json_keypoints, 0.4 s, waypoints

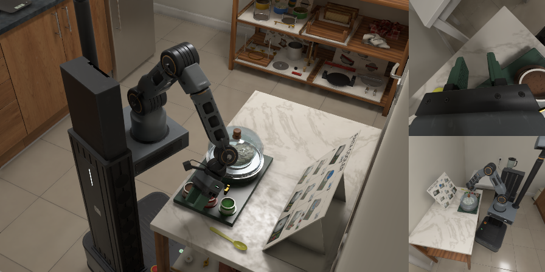R -74 -423 79, -75 -4 -66, 16 96 -24, 37. Base. Camera -742 -1157 1222, 52 55 -65, 74 -68 2
{"arm": {"points": [15.7, -417.6, 158.3, -78.5, -449.6, 85.5, -69.4, -395.4, 71.9]}, "base": [0.0, 0.0, 0.000]}

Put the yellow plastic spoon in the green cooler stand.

{"arm": {"points": [-3.6, -485.9, 159.8, -96.1, -485.4, 79.0, -66.8, -444.9, 62.8]}}
